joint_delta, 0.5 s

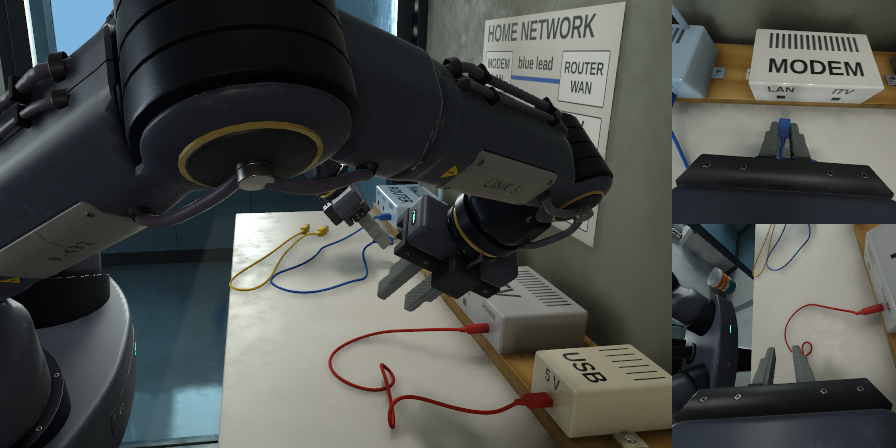R joints 29 51 47 80 -12 79 121, 476 -108 125, -35 61 -71, 88 -5 -47, 24. L joints 14 34 -1 105 14 -1 135, 585 298 50, 64 -8 -76, -14 -99 -2, 15. Torso joints 462. Base. Camera 275 -657 372, 22 93 -28, 97 -23 0

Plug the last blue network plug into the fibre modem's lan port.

R501499501500500499496500 L481530478462521500513485 B500500500
